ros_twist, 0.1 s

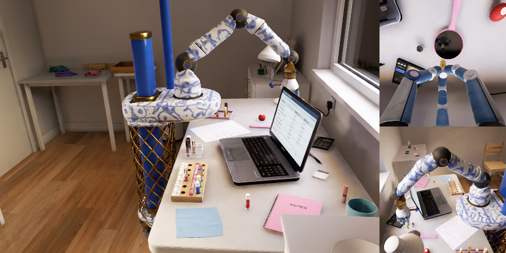R 586 56 143, 1 -1 -100, 50 87 0, 10, tips 0 -12 146, 12 6 147, -12 6 147. Base. Camera 307 -1600 695, -14 92 -37, 99 13 -5

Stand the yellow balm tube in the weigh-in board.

twist: {linear: {x: -0.235, y: 0.015, z: 0.026}, angular: {x: 0.00, y: 0.00, z: 0.00}}
gripper: {position: 0.000}
thumb: {thumb_x: 0.000, thumb_y: 0.000, thumb_z: 0.000}
index: {index_x: 0.000, index_y: 0.000, index_z: 0.000}
middle: {middle_x: 0.000, middle_y: 0.000, middle_z: 0.000}
cmd_vel: {linear: {x: 0.000, y: 0.000}, angular: {z: 0.00}}
